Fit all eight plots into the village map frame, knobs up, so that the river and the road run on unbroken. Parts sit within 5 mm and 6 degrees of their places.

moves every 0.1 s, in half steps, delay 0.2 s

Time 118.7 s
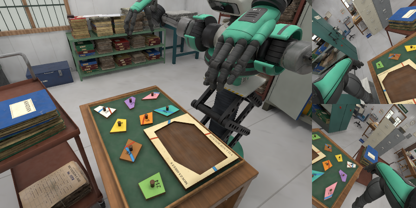C533 R481535458500600500418500442096t515488623i521606624m504606625r487607622l472604602e496529547 L537537343500600500581500558096t515512623i521394624m504394625r487393622l472396602e626538350

hold
B500495496
B499484485
R498500504 B497470472
B495461463
B496460463
B497469471
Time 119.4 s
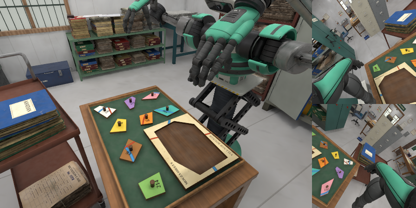C533 R477535470500600501415500447096t515488623i521606624m504606625r487607622l472604602e496529556 L527537351499600500584500554096t515512623i521394624m504394625r487393622l472396602e618538354

L506500494 B499484485
hold
hold
hold
hold
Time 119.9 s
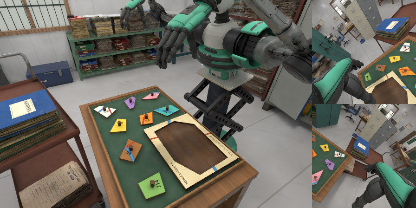C533 R471535489500600500412500453096t515488623i521606624m504606625r487607622l472604602e497529576 L513536368500600499588500548096t515512623i521394624m504394625r487393622l472396602e601538364

hold
hold
hold
hold
hold
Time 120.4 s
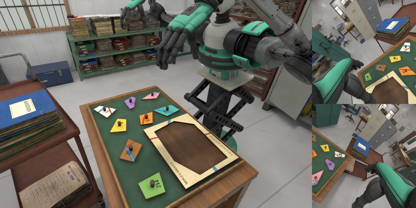C533 R471535490500600500412500453096t515488623i521606624m504606625r487607622l472604602e497529575 L513536368500600500588500548096t515512623i521394624m504394625r487393622l472396602e602538364

hold
hold
Li501500500r500507501l500501501
Li502500500m501500500r500533498l501518507
Li502500500m502500500r501561474l505549500
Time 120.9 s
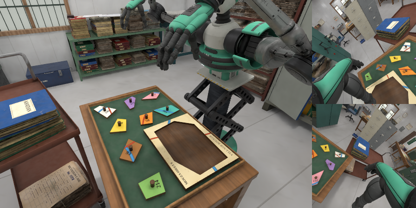C533 R471535489500600500412500453096t515488623i521606624m504606625r487607622l472604602e497529575 L513537368500600500588500548096t515512623i521394624m504394625r487393622l472396602e602538364

Lr502555453l507563474
Lr500530450l505543454
Lr501508473l501516459
Lr501501492l500500480
Lr501500498l501500497
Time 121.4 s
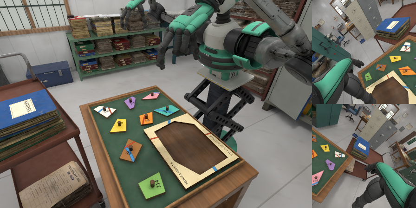C533 R471535489500600500412500452096t515488623i521606624m504606625r487607622l472604602e497529575 L513537368500600500588500548096t515512623i523394624m506394625r489459573l478462572e602538364

R498500506 L498504506500502500500t500495501i501508501m500505500r500499496l501500498
R492500516 L496514518500506500500t500490501i501514501m500511500
R483500534 L491530540500510500500t500489501i500514501m500512500
R471498555 L483550564500518500500t500487500i500512500m500512500l500500499
R463500569 L478568586500524500500t500488500i500511500m500512500
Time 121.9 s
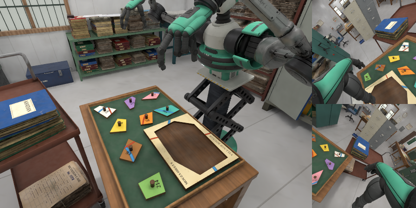C533 R470535491500600500412500452096t515488623i521606624m504606625r487607622l472604602e498530576 L513539370500600500589500546086t515505624i524406626m506401625r490459567l479461560e602539364

R463500571 L474578601502528500500t500487500i500511500m500512500
R469500561 L472584609502530500500t500487500i500511500m500512500
R479498544 L472586611502530500500t500488500i500512500m500512500e476522500
R486500524 L472588611502532500500t500490500i500507500m500512500e468522503
R494500510 L472586609502530500500t500491500i500506500m500505500e458526505
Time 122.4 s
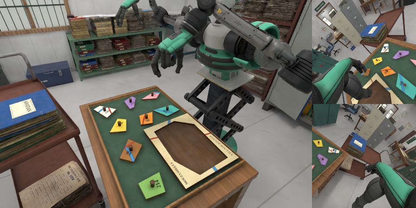C533 R462535507500600499412500452096t515488623i521606624m504606625r487607622l472604602e503536585 L507557393500600500597500525049t515486624i524423626m506420625r490459567l479461560e600545364

L472588611502530502500t500498500m500505500e450532509
L472586611502530502500t500497500
L472586611502532502500i500503499m500503499r500500499
L472586611500532500500t501489497i499506498m500506498r500500497l500500498
L472584605500530500500t500499500i500501500m500501500r500501500l501500500
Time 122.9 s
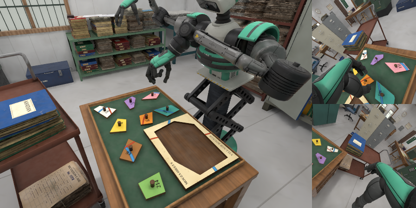C533 R460535509500600500412500452096t515488623i521606624m504606625r487607622l472604602e504537586 L499579421500600501600500498031t515477624i524431626m506430625r490459566l479461560e588551365

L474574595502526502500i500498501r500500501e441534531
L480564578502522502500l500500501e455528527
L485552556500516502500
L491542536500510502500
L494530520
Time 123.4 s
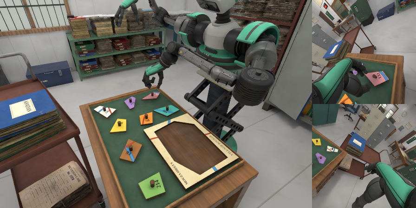C533 R460535509500600500412500452096t515488623i521606624m504606625r487607622l472604602e504537586 L493599445500600501597500475028t515475624i524432626m506432625r490460566l479461560e572561373

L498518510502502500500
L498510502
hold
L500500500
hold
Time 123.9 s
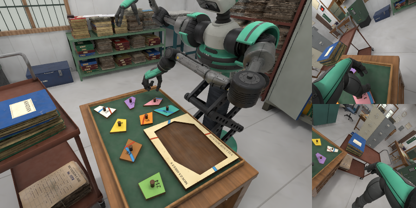C533 R461535509500600500412500452096t515488623i521606624m504606625r487607622l472604602e504537586 L492605449500600502596500471029t515475624i524432626m506432625r490460566l478461560e569564375

hold
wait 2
L505498472
L511498444
L515500428
L515500434500502500500
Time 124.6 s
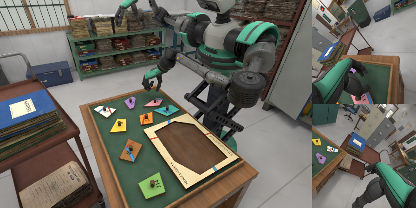C533 R460535509500600500412500452096t515488623i521606624m504606625r487607622l472604602e504537586 L492605448500600501596500471029t515475624i524431626m506432625r490460566l478461560e570564375

L511500454
L505498474
L502500490
hold
hold
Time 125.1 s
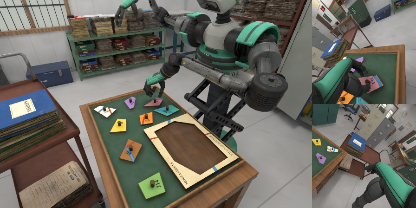C533 R461535509500600500412500452096t515488623i521606624m504606625r487607622l472604602e504537586 L495604434500600501596501471029t515475624i524431626m506432625r490460566l478461560e582563369

hold
hold
L502510498498500500500t500494500i500506500m501505500
L502520496e504500498
L502528498t500494500i500506500m500505500
L500526498t500495500i500506500m500505500
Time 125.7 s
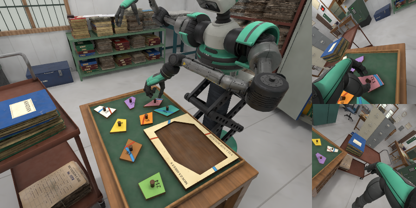C533 R461535509500600500412500452096t515488623i521606624m504606625r487607622l472604602e504536586 L495606433500600501596500471024t515473624i524434626m506434625r490460566l478461560e582564369

L500524500t500496500i500506500m500505500
L500518500500500502500t500496500i500507500m500505500
Lt500495500i500507500m500505500
Lt500495500i500507499m500505500
L500504500t500494500i500505499m500501500
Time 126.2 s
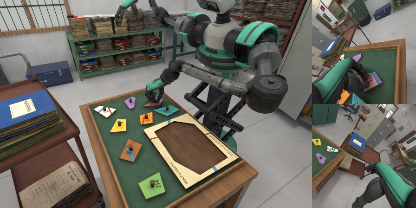C533 R461535509500600500412500452096t515488623i521606624m504606625r487607622l472604602e504537586 L495611433499600501596501471008t515466625i524444626m506442625r490460566l478461560e583565369

Lt500496499m500503499r500500499l501500499
Lt500496498i499501499r500500497l501499498
L500502500m499503498l501500497
L500496500r500500497
L500486500
L500472500i501500500r500499498l500499499
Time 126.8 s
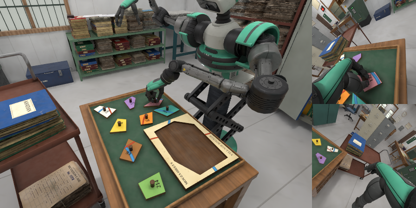C533 R461535509500600500412500452096t515488623i521606624m504606625r487607622l472604602e504537586 L495612433499600501596501471004t515465624i523449625m506442626r490460564l479461557e583565369

L502466500
L502476500
L500490500
hold
hold
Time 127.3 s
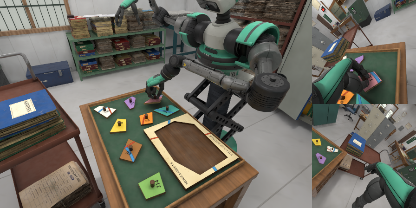C533 R461535509500600500412500452096t515488623i521606624m504606625r487607622l472604602e504537586 L495606433499600501596501471004t515464624i524448625m506442625r490459562l479460556e582564369

hold
L506480486500504500500
L513464466500508500500
L525468436500514500500
L534488413500520500500
L542498391500526502500
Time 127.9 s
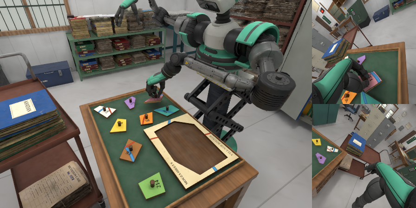C533 R460535509500600500412500452096t515488623i521606624m504606625r487607622l472604602e504537586 L497602429499600501594501467004t516464624i524448625m506442625r490459562l479460556e585562368

L546500379500528502500e596480486
L550500375500530502500t499497499i499501500e590476492
L548498375500530500500
L548498375498530500500
L548500375498530500500
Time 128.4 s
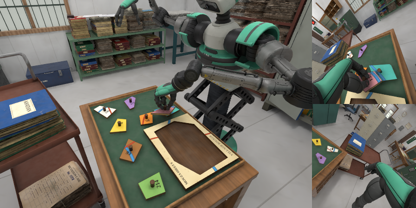C533 R461535509500600500412500452096t515488623i521606624m504606625r487607622l472604602e504537586 L508601400498600501585502447004t515464624i524448625m506442625r490459562l479460556e607557363

L550500375498530502500
L548500375500530502500
L548500375500530502500
L548500377498530500500
L544500387498528500500
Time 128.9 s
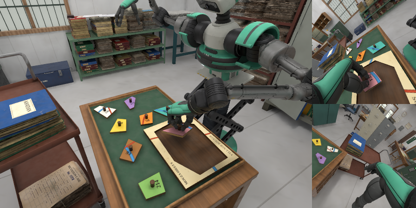C533 R461535509500600500412500452096t515488623i521606624m504606625r487607622l472604602e504537586 L520601368497600501568503427004t515465624i523449625m506442625r490459562l479460556e617556364

L536502401498524500500e466500497
L527510425498518500500e468498497
L517516450496514500500
L511522472
L506520484498504498500
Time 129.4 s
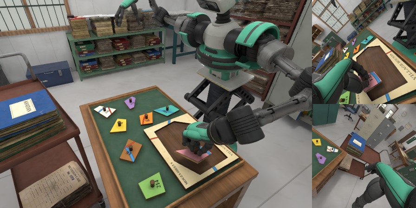C533 R461535509500600500412500452096t515488623i521606624m504606625r487607622l472604602e504537586 L530602343496600501553503415004t515465624i523449625m506442625r490459562l479460556e612556364

L504514492
hold
hold
hold
hold
hold
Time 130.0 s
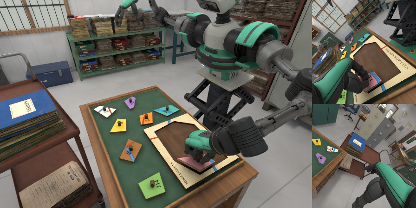C533 R461535509500600500412500452096t515488623i521606624m504606625r487607622l472604602e504537586 L531606340497600500550502413004t515465624i523449625m506442625r490459562l479460556e609557364

L500500500500502500500
hold
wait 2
L500504502500500496500
L502510502502502492500
L502516502
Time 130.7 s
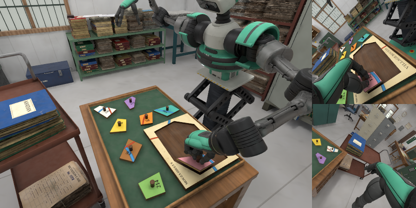C533 R461535509500600500412500452096t515488623i521606624m504606625r487607622l472604602e504537586 L531606340497600500549502413004t515465624i523449625m506442625r490459562l479460556e609558364

L500516500
L498514498
L498510496
L500506496
L500504498
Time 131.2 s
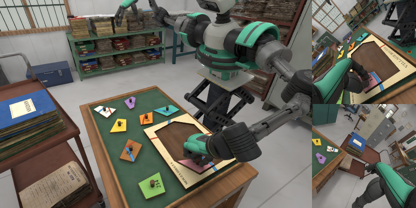C533 R461535509500600500412500452096t515488623i521606624m504606625r487607622l472604602e504537586 L531609340500600501549501413004t515465624i523449625m506442625r490459562l479460556e607559364

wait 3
L500502500t499498500m500501500
Lt501500500m500501500
Lt500501500i500499500m500499500
L500500500t500502500i500498500m500498500
L500488500t500503500i500497500m500497500
L500474504t500504500i500496500m500497500
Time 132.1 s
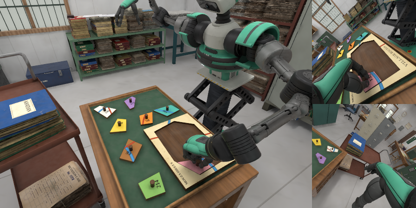C533 R461535509500600500412500452096t515488623i521606624m504606625r487607622l472604602e504537586 L531610340500600501549501413005t515465624i523448625m506442626r490459562l479460556e606559364

L496460516500504500500t500507500i500488500m500493500r500500502l500500501
L491456536500508500500t500505500i500489500m500495500l500500502
L481470570500514500500t500503500r500501503l500501503
L474488599500520500500r500500502
L468498623500526500500r500500502e498500500
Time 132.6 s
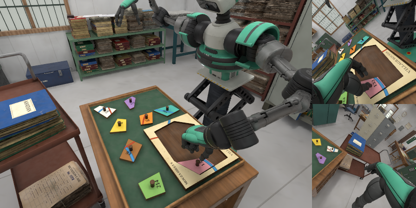C533 R461535509500600500412500452096t515488623i521606624m504606625r487607622l472604602e504537586 L530602345500600501545501411022t515472624i523436625m506435626r490459563l479460557e607557364

L463498635500528500500i500499500r500500501e486502500
L463498643500528500500e472506501
L463500645500530500500e460512503
L463500643500530500500e448512505
L463500639502528500500e436512509
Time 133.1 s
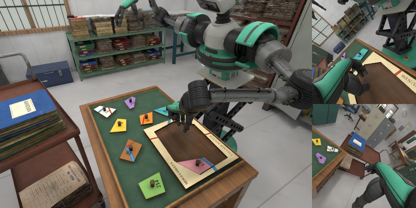C533 R461535509500600500412500452096t515488623i521606624m504606625r487607622l472604602e504537586 L521602377501600500524499403023t515473624i523434625m506434626r490460566l478461559e605558364

L466500627502526500500e434512511
L470498611502522502500
L478506584500518500500
L485514558500512500500
L491518532
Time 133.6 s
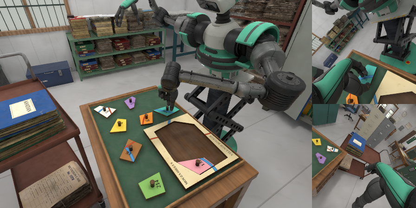C533 R460535509500600500412500452096t515488623i521606624m504606625r487607622l472604602e504537586 L512602409501600500501500400023t515473624i523434625m506434626r490460566l478461559e590561366

L496518518502504502500
L498510508
L500506504
hold
hold
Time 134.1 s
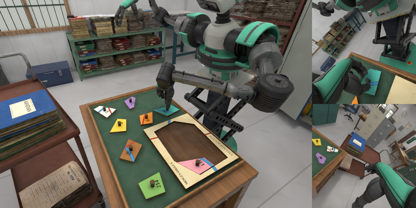C533 R461535509500600500412500452096t515488623i521606624m504606625r487607622l472604602e504537586 L510606416501600500496500400023t515473624i523434625m506434626r490460566l478461559e584564368

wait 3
L500514498t500495500i500504500m501506500
L500526498500498498500
L500530500t500495500i500504500m500506499
L500522500t500496500i500504500m500506499
L500514500t500496500i500504500m500501500
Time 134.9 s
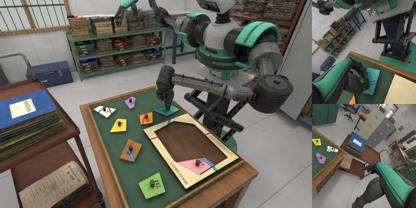C533 R461535509500600500412500452096t515488623i521606624m504606625r487607622l472604602e504537586 L511609415501600500497500400015t515468624i524437625m507439626r490460566l478461559e585565368

Lt500496500i500504500m500499500
Lt500501500i500504500
Li500504500
Li500505500
L502500500i500505500
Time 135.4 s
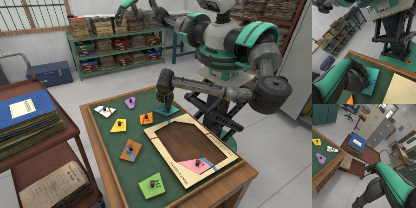C533 R461535509500600500412500452096t515488623i521606624m504606625r487607622l472604602e504537586 L510612415501600500497500400009t515466625i524443625m506441625r490460566l478461559e585566368

L502494500t499500500
L500484500t500496499i500500499m500501499r500500499l500500499
L500472500t500495499i500499499m500502499r500500498l501500498
L500468500r500500497
L500476500m500502500l500499498
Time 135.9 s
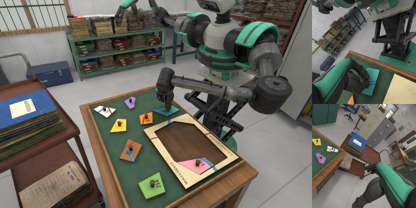C533 R461535509500600500412500452096t515488623i521606624m504606625r487607622l472604602e504537586 L510610415501600500497500400006t515465624i524448625m506441625r490460565l478461559e585566368

Lr500499498
Lm500503499
hold
Lt500498500l501500499
L502488496500496500500e506488496
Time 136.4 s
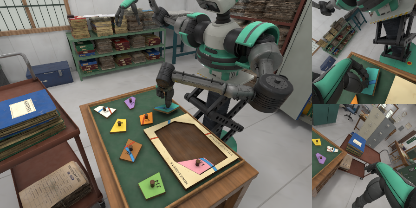C533 R461535509500600500412500452096t515488623i521606624m504606625r487607622l472604602e504537586 L510606415501600500497500400005t515464624i524447624m507441625r490459562l478460556e584564368

L504466488500486500500
L506462476498468502500
L507476462498450502500
L509494448500432502500
L511500438500422502500
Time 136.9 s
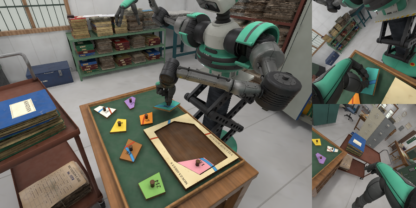C533 R460535509500600500412500452096t515488623i521606624m504606625r487607622l472604602e504537586 L511601412501600499512499401005t516464624i524447624m507441625r490459562l479460556e588561367

L513500434500416502500
L513500434500414502500
L511498434500414504500
L511498436500414504500
L511498434500414502500
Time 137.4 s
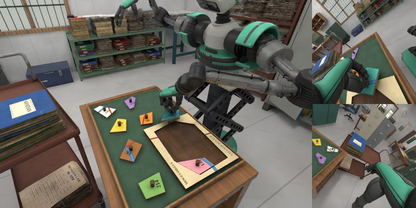C533 R461535509500600500412500452096t515488623i521606624m504606625r487607622l472604602e504537586 L514601396499600500573500432005t516464624i524447624m507441625r490459562l479460556e610558364

L511500434502414502500
L511500434502414502500
L511500434502414504500
L511500434502414504500
L511500434502414502500
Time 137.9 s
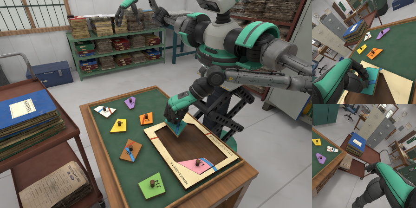C533 R461535509500600500412500452096t515488623i521606624m504606625r487607622l472604602e504537586 L516600379497600499600503501005t516464624i524447624m507441625r490459562l479460556e625553365

L511500434504414502500
L511500434504412502500e476502494
L511500438504418502500e472502493
L509498444502426502500
L507508456502440500500
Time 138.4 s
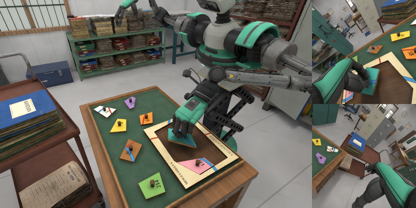C533 R461535509500600500412500452096t515488623i521606624m504606625r487607622l472604602e504537586 L519600362494600499573505569005t516464624i524447624m507441625r490459562l479460556e625553366

L505516468502454500500
L504524480502470500500
L504524488500484500500
L502518494500492500500
L500510498
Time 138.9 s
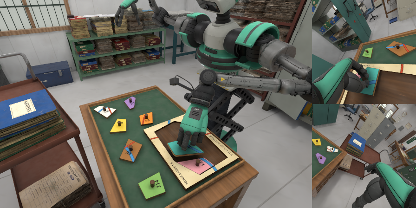C533 R461535509500600500412500452096t515488623i521606624m504606625r487607622l472604602e504537586 L520604353493600499538504592005t516464624i524447624m507441625r490459562l479460556e619555364

L500504500
hold
hold
hold
hold
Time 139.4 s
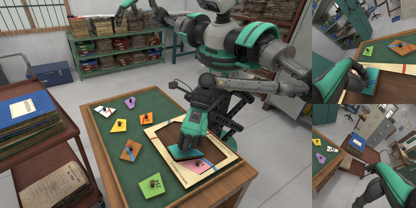C533 R461535509500600500412500452096t515488623i521606624m504606625r487607622l472604602e504537586 L521606353493600499536504593005t516464624i524447624m507441625r490459562l479460556e618556364

hold
L500500500500498496500t499497499i500501500
L498504498502498492500
L498510498
L500514498
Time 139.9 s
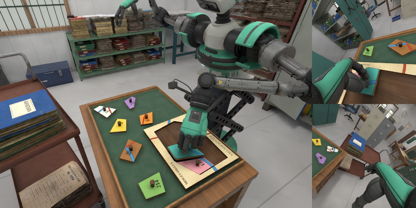C533 R461535509500600500412500452096t515488623i521606624m504606625r487607622l472604602e504537586 L521606353495600499536503593005t515464624i524447625m507441625r490459562l479460556e618556364

L500514498
L498510496
L498506496
hold
hold
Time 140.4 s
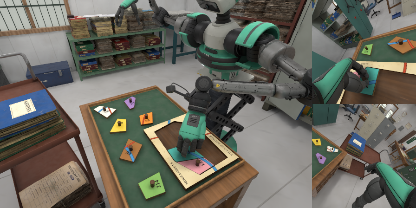C533 R461535509500600500412500452096t515488623i521606624m504606625r487607622l472604602e504537586 L520609352496600499536502593004t515464624i524448625m507441625r490459562l479460556e616557364

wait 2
L500494504
L498486506
L498482506
L498484504
L500488500
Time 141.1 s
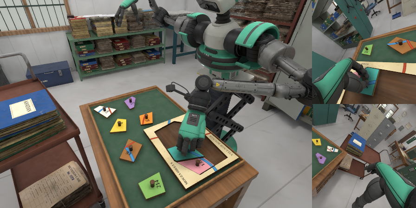C533 R461535509500600500412500452096t515488623i521606624m504606625r487607622l472604602e504537586 L520608352497600499535502593004t515464624i524448624m507441625r490459562l479460556e616557364

hold
hold
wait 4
L500502502500498500500
L500504502498496502500
L500510502
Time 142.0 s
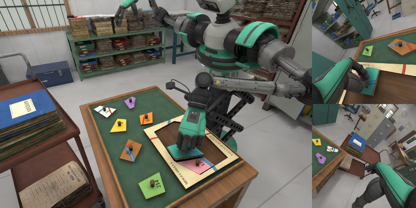C533 R461535509500600500412500452096t515488623i521606624m504606625r487607622l472604602e504537586 L520606352496600499536502593004t515464624i524448624m507441625r490459562l479460556e616557364

L500514500
L500514496
L500510492
L500506494
hold
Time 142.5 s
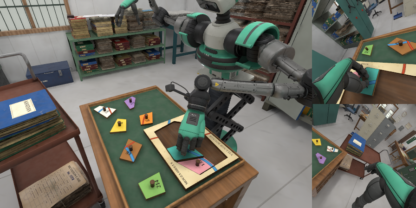C533 R461535509500600500412500452096t515488623i521606624m504606625r487607622l472604602e504537586 L520608352496600498534503594004t515464624i524448624m507441625r490459562l479460556e615557364

L500502500
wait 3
L500502500t500498499m500501500
Lt500501500m500501500
L500502500i500499500m500499500
L500498500t500502500i500498500m500498500
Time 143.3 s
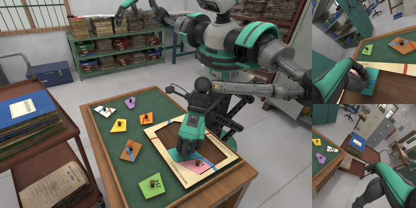C533 R461535509500600500412500452096t515488623i521606624m504606625r487607622l472604602e504537586 L520609352496600498534503594004t515464624i524448624m507442625r490459562l479460556e615558364

L500486500t500502500i500497500m500497500
L498470498500502500500t500503500i500496500m500497500
L492460490500508500500t500506500i500490501m500494500r500500502l500500502
L482460478500516498500i500490501m500496500
L463474459500530498500l500501502
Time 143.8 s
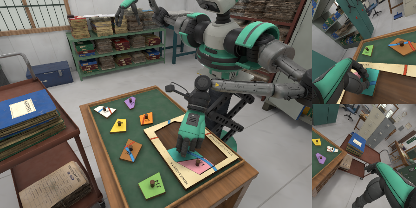C533 R461535509500600500412500452096t515488623i521606624m504606625r487607622l472604602e504537586 L520607351496600498534503594010t515467624i524445624m507439625r490459562l479460556e615557364

L447490443500544498500i500496500r500500502l500500502e480496498
L433500427500556498500e466496497
L426498421500560500500l500500501
L431500423500558500500r500501501l500501501
L439498433498550502500
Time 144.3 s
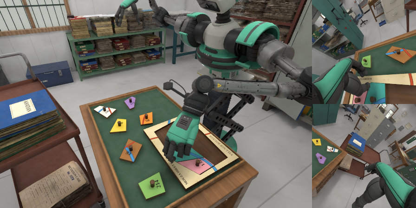C533 R461535509500600500412500452096t515488623i521606624m504606625r487607622l472604602e504536586 L509602340498600500560501580022t515472624i524435625m507435625r490459565l479460559e611556364

L453508451498538502500
L467514465498526500500
L482520478500516500500
L490518488500510500500
L496512496
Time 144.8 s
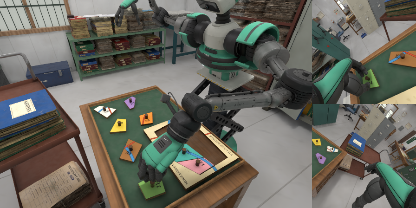C533 R461535509500600500412500452096t515488623i521606624m504606625r487607622l472604602e504537586 L496603326499600501586500551023t515472624i524434625m507435625r490460566l478461560e597558364

L498504498
hold
L500500500
hold
hold
